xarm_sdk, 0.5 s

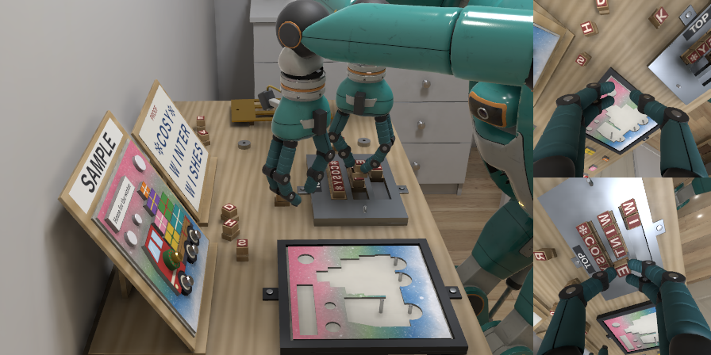R 430 92 925, 0 0 -100, -86 51 0, 13, tips 0 -16 146, 12 16 147, -12 12 146. L 561 209 954, 0 -1 -100, -89 -46 1, 20, tips 0 19 145, 12 -18 147, -12 -18 147. Base. Camera 759 965 1408, -17 -86 -49, -98 20 -1
right.set_servo_cartesian([430.2, 92.3, 924.8, -179.8, -0.2, -120.9])
right.set_gripper_position(87)
right.move_thumb(0.0, -16.0, 145.6)
right.move_index(11.5, 15.8, 146.7)
right.move_middle(-11.5, 12.3, 145.9)
left.set_servo_cartesian([561.4, 209.2, 954.0, 179.7, -0.6, -62.7])
left.set_gripper_position(137)
left.move_thumb(0.0, 19.3, 145.4)
left.move_index(11.5, -18.1, 146.5)
left.move_middle(-11.5, -18.2, 147.2)
base.move(0.0, 0.0, 0.0)

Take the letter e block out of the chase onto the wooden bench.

right.set_servo_cartesian([488.9, 14.4, 942.0, -182.2, 0.0, -133.9])
right.set_gripper_position(80)
right.move_thumb(0.0, -14.6, 145.2)
right.move_index(11.5, 13.8, 145.7)
right.move_middle(-11.5, 13.2, 145.8)
left.set_servo_cartesian([561.3, 209.1, 954.1, 179.7, -0.5, -62.7])
left.set_gripper_position(138)
left.move_thumb(0.0, 19.4, 145.3)
left.move_index(11.5, -17.7, 146.5)
left.move_middle(-11.5, -17.7, 147.0)
